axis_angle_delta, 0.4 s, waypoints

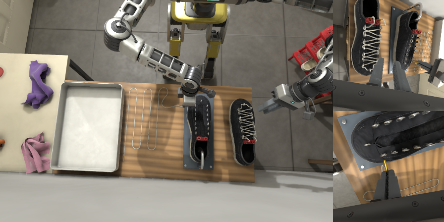R 481 -58 954, 21 0 -98, 98 0 21, 3. L 519 223 1075, 30 -50 -81, -17 -87 47, 20. Base. Camera 687 -129 1866, -18 -2 -98, -5 100 -1

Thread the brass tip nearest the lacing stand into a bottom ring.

right position: 0.2 0.2 -0.9; rotation: 0.43 -0.49 -0.76 0.1; gripper: 0.0
left position: 0.0 0.0 0.0
base: 0.0 0.0 0.0
